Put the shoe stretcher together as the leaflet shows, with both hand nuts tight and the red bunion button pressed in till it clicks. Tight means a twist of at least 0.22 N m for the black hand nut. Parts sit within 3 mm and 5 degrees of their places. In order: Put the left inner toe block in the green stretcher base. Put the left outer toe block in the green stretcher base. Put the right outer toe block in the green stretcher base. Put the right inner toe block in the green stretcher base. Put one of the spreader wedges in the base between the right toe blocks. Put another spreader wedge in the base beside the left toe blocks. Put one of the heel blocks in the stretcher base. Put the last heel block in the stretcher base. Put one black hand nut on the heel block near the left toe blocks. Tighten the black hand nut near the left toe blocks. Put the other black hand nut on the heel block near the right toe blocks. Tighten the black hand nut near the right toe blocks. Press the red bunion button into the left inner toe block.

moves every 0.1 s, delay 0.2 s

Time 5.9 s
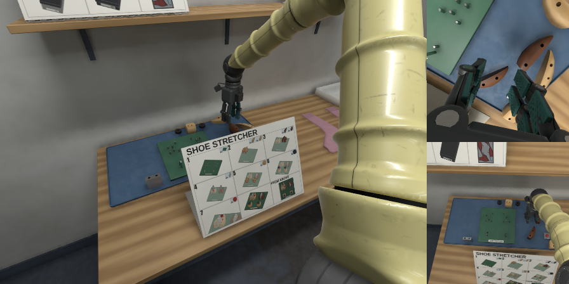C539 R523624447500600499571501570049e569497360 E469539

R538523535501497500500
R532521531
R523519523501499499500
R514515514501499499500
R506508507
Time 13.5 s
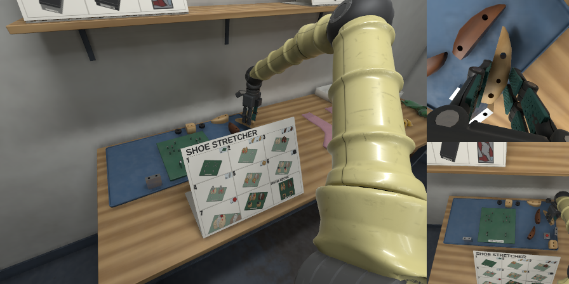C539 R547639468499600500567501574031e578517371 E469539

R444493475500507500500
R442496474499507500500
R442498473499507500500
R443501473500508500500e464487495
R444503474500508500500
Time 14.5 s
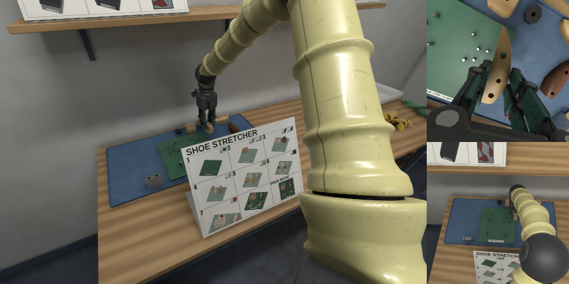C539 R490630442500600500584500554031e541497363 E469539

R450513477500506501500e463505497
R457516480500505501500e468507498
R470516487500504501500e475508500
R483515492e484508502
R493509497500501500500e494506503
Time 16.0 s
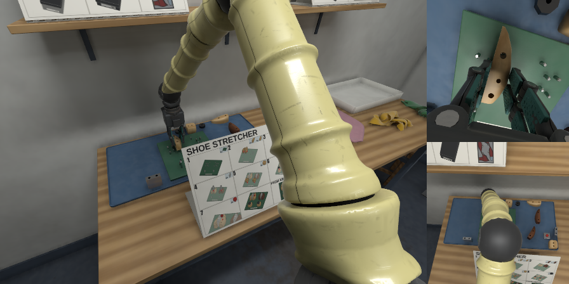C539 R458642427499600499591501542031e515501361 E469539

R500506500
R500508499
R500508500
R500507500
hold
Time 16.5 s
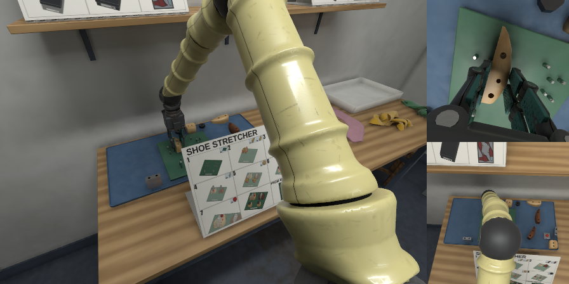C539 R458646427499600499591501542031e514503363 E469539

hold
hold
hold
R499501500500500500514
hold
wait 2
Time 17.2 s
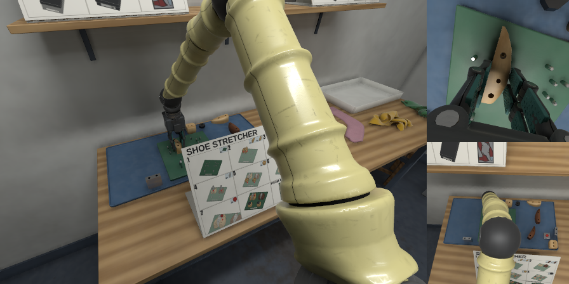C539 R458647427499600499591501542031e514504363 E469539

R500497499
R500486499
R502474502500498500500
R513469514501490500500
R525472527500481500500
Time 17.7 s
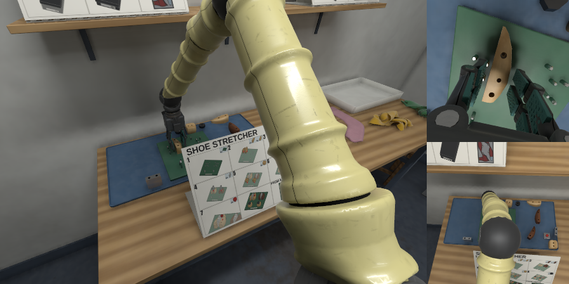C539 R458645427499600499591501542045e514503362 E469539

R533482536500476500500
R536490541500473500500
R537494542500471499500
R537496542500471499500
R537498541500472500500e537527519
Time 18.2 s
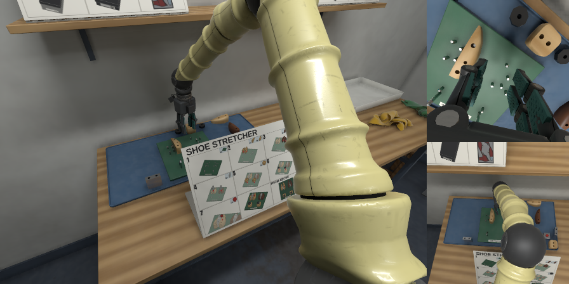C539 R471633442499600499571501571045e532503366 E469539

R537500541500472500500
R538502541501472500500
R536503542501471500500
R536504541501471500500
R536507540501472500500
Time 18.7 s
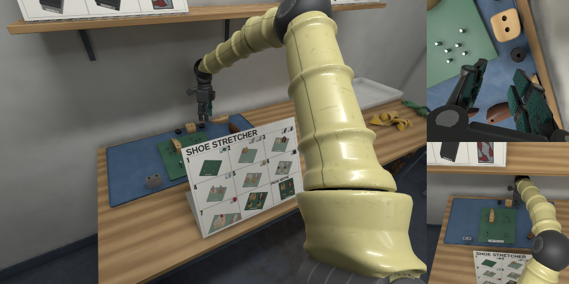C539 R492632466500600499523501597045e550519376 E469539

R532510537501475500500
R527512531501479500500
R519513522501484500500
R511513513501490500500
R504508505
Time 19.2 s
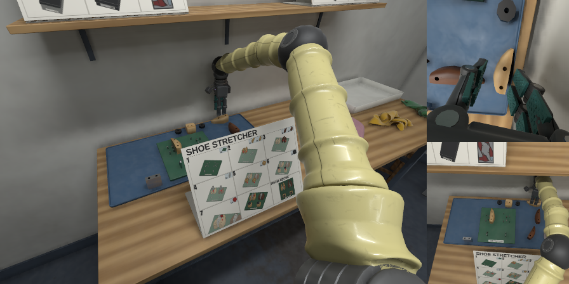C539 R511637487500600499474501596045e557537384 E469539

hold
hold
hold
hold
R498510498
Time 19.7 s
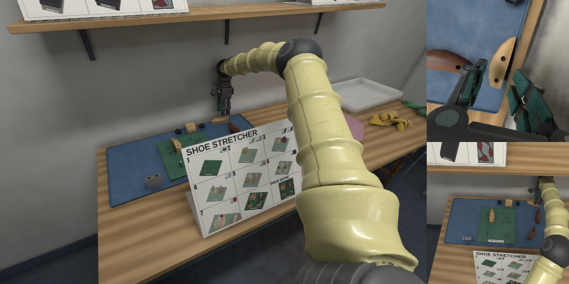C539 R514641490500600500465500594045e557542385 E469539

R497519497e500510503
R498521497e501511503
R499518499
R500510499
hold
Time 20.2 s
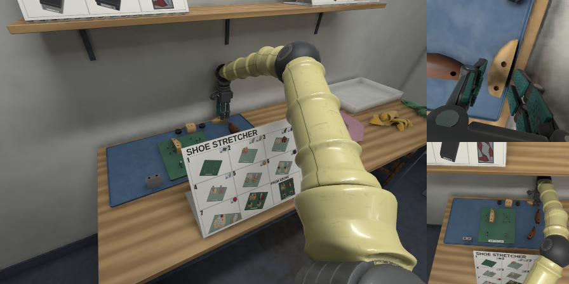C539 R514647489500600500465500594045e557545386 E469539

hold
hold
R499499500500500500460
R499499500500500500460
R500499499500500500460
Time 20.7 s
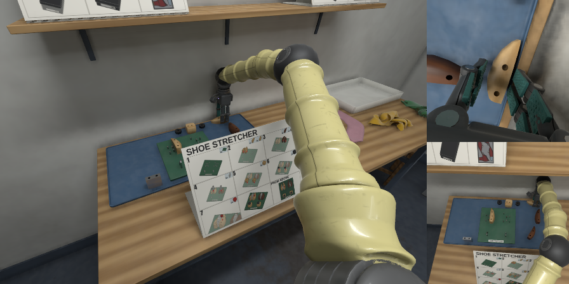C539 R514650489500600500465500594045e557546387 E469539

hold
R500497500
R499485500
R497471497500501500500
R490460488500506500500
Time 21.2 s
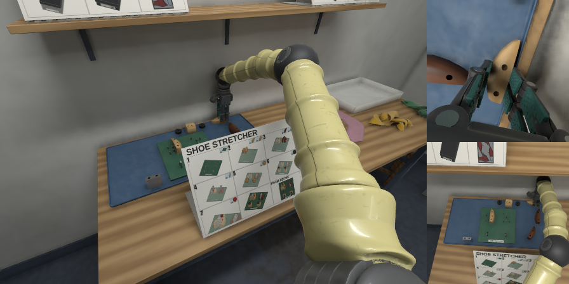C539 R514650489500600500465500594030e557546387 E469539

R480459478500513500500
R469469468500519499500
R461481461499524499500e490465486
R458489457499527500500
R457492456499527500500
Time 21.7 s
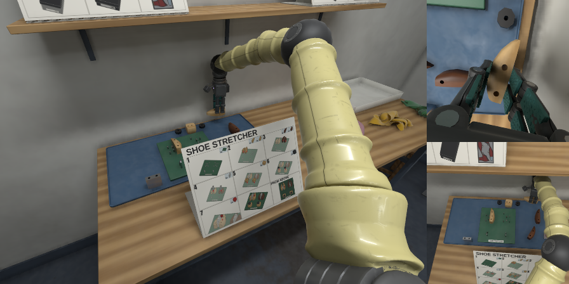C539 R505632481500600501483499599030e557530381 E469539

R457494456499527500500
R457496456500527500500
R457497456500527500500
R457498455499527500500e467475482
R458500456499527500500e465478482
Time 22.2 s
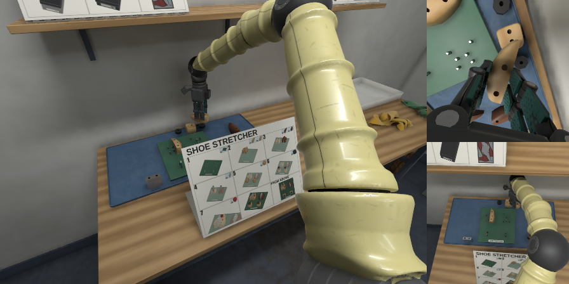C539 R483629457500600501534499594030e545511373 E469539

R458502457500527500500e461479480
R457504457500527500500
R458507458500526501500
R465515463500522501500
R474522472499517500500
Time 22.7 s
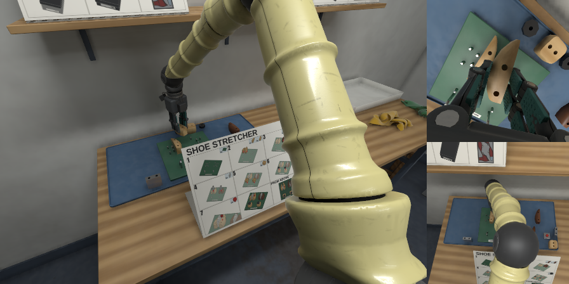C539 R459629433500600500576499564030e523499361 E469539

R486524485499510500500
R495523496
R500513500
hold
R500499499
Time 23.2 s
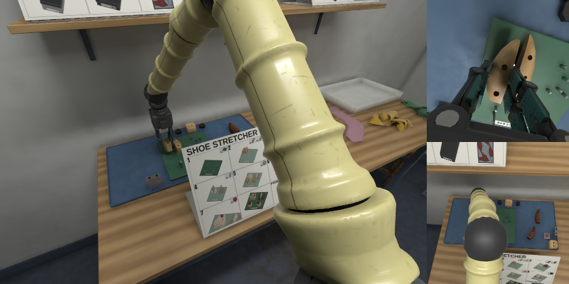C539 R447640421500600500591500542030e507500357 E469539

hold
hold
hold
R500500500
R500500500
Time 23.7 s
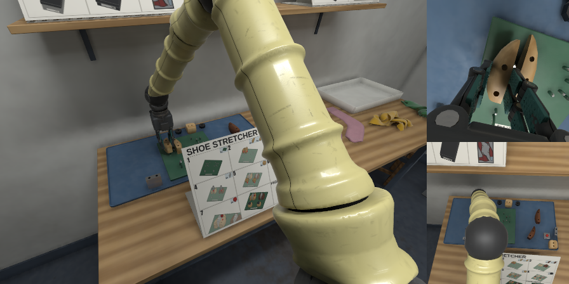C539 R447641421500600500591500542030e507500358 E469539

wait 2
R501501500501500499500
R501503500
R500505500
R500505500
R500506500
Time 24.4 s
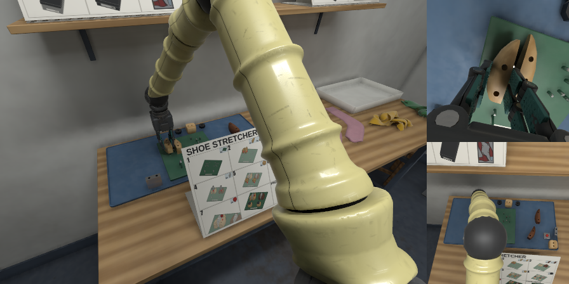C539 R448642421501600501591499542030e506500358 E469539

R500508500
R500508500
R500507500
R500504500
hold
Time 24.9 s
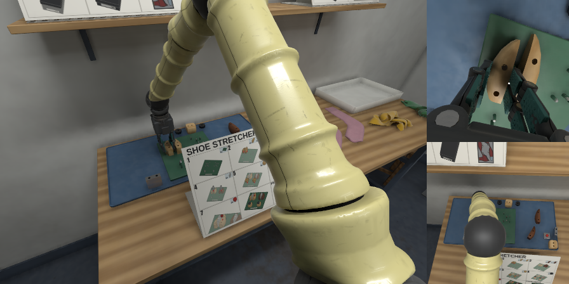C539 R448646421501600500591499542030e505503359 E469539

hold
R500502500500500500510
R500502500500500500509
hold
hold
R500494500
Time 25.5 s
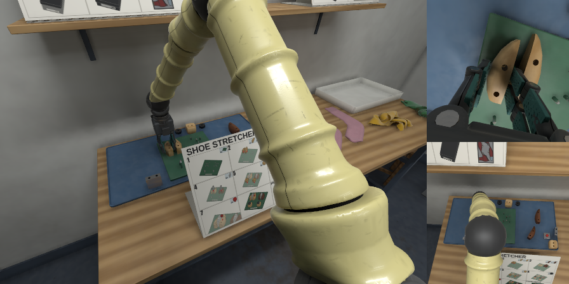C539 R448647421501600500591499542039e505503359 E469539

R500482500
R510472501501502500500
R527469502501505500500e525478491
R542475504500507500500
R551485507499509500500
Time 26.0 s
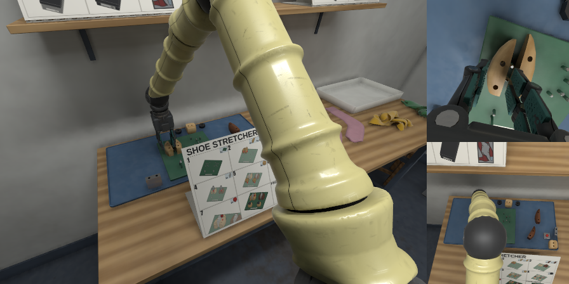C539 R449641422501600501591499541039e507499356 E469539

R555492508499510500500
R556495507499509500500
R557497507500509500500
R557499507500510500500
R556500507499510499500
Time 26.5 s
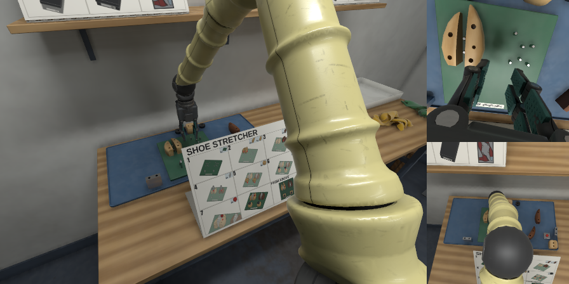C539 R477632425500600500597500526039e526490354 E469539

R556502508500510499500e532498501
R556504507500510500500e533500502
R556506507500510500500e530501502
R552508507500509500500
R545510506500508499500
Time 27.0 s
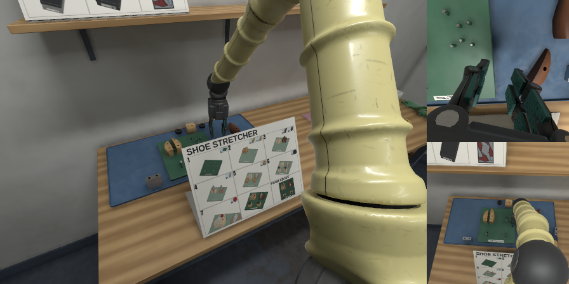C539 R508633429500600500600500507039e544488354 E469539

R535513504500506499500
R522514503500504499500
R511511502
R504505500
hold
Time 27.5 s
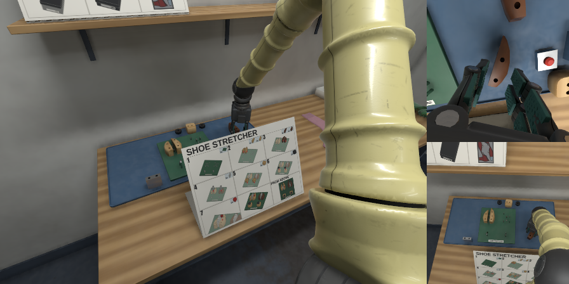C539 R530640432500600500600500493039e555491357 E469539

hold
R500499500500501500500
hold
hold
hold
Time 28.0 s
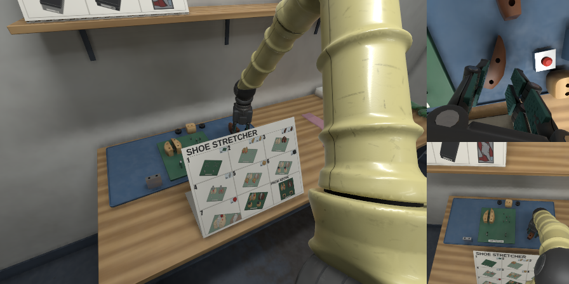C539 R532641432500600500600500493039e555492358 E469539

R499499499
R498499499
hold
hold
hold
R499510498500500500510
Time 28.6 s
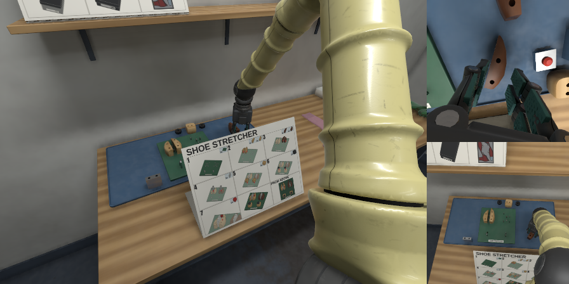C539 R531641432500600500600500492039e555492357 E469539

R498520497
R498522499
R499518500
R500510499
hold
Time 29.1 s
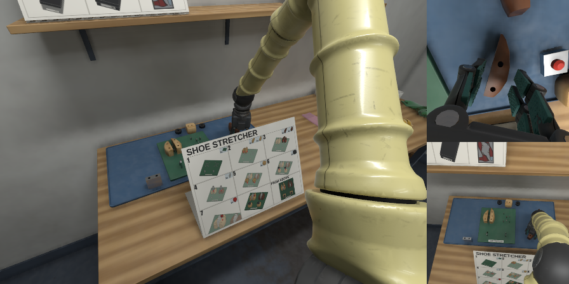C539 R531649432500600499600500492049e553495360 E469539

hold
R500499499500500500460
R500500500500500500460
R500500500500500500460
R500500500500500500490
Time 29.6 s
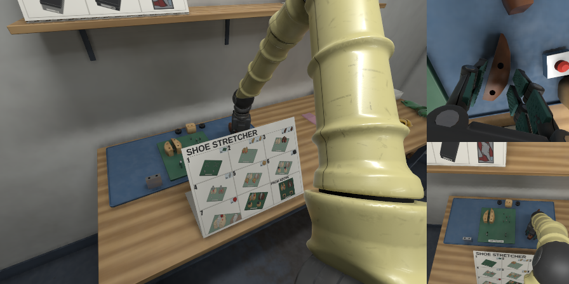C539 R531650432500600500600500492035e553497362 E469539

R499497500500499500490
R494486500501498500490
R486475502501496500500
R467470505500489500500e494491492
R449474508499483500500e487497498
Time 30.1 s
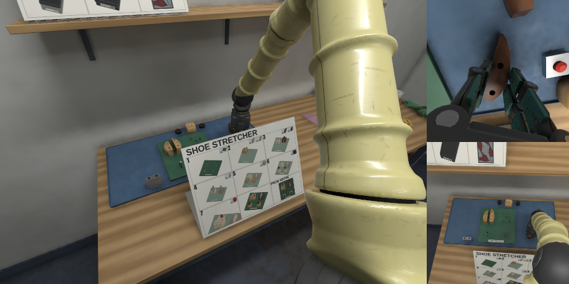C539 R529647432500600500600500494031e553495360 E469539

R440483510500481500500e478503503
R439490511500480500500e476508507
R442497509500481500500e476513511
R449503508500483501500e478515512
R464512506500488501500e484516511
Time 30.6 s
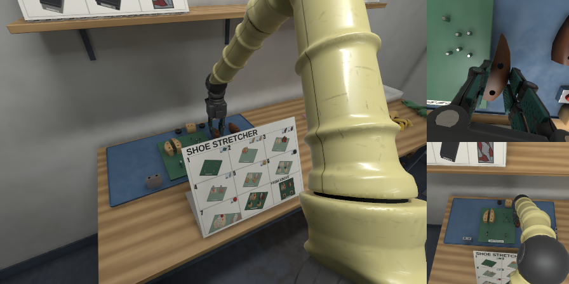C539 R501636437501600500596499527031e544494360 E469539

R480516503500493501500
R492511501
hold
hold
hold
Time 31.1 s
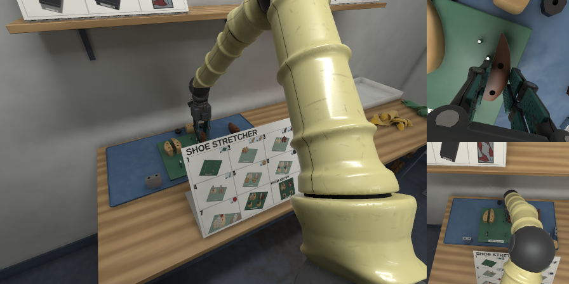C539 R487641439500600499591500542031e535502365 E469539

hold
R501500500
R501500500
hold
hold
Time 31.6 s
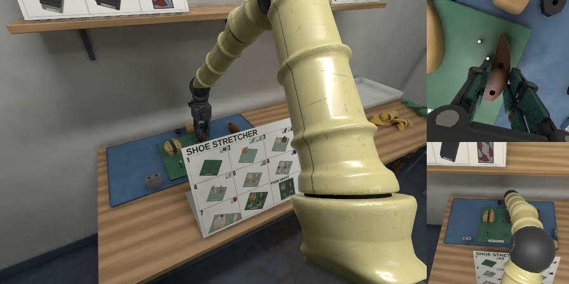C539 R487641439500600499591500542031e536502366 E469539

R500502499
R499504499
R499505500
R499505500
R500506499
R500507499
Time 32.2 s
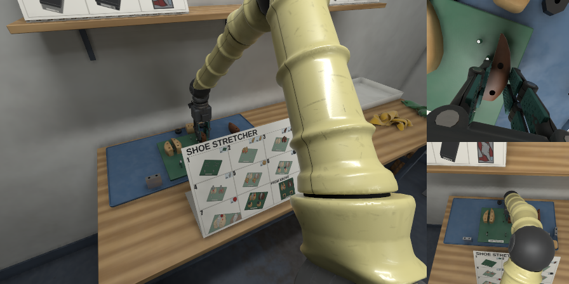C539 R487643439500600499591500542031e535503366 E469539

R500507500
R500507500
hold
hold
R500502500500500499518
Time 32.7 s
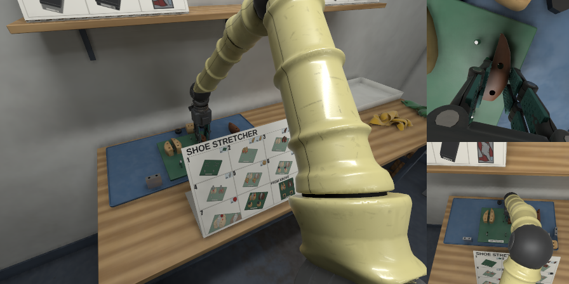C539 R487647439500600499591500542031e534505368 E469539

hold
hold
hold
R499496499
R499485499
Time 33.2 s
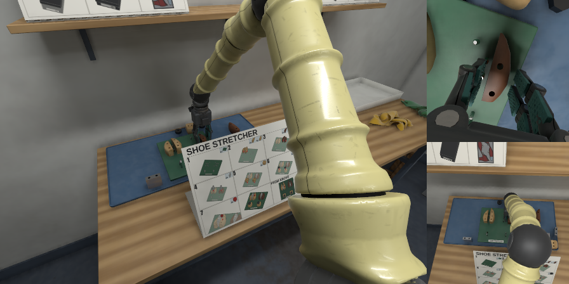C539 R487648439501600499591500542049e533505368 E469539

R502474501
R515468509
R530469518500501500500
R542480526500501501500
R548492530500501500500e535508507
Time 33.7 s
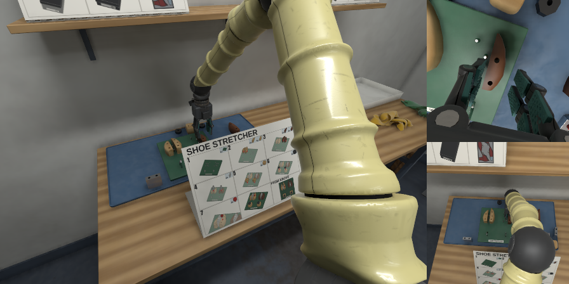C539 R490638441501600500591499542049e537500365 E469539

R550499531500502500500
R548504530
R543509527
R536513523501501500500
R525515515
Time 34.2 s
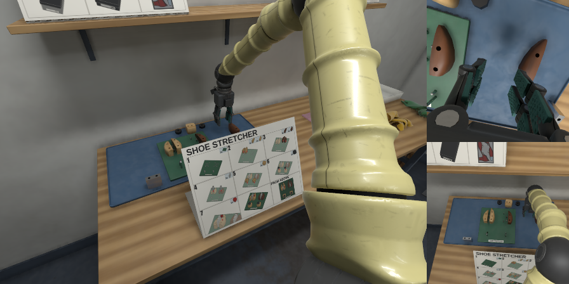C539 R515634457500600499592501540049e555505368 E469539

R514515508
R505509503
R500502500500500499500
hold
hold
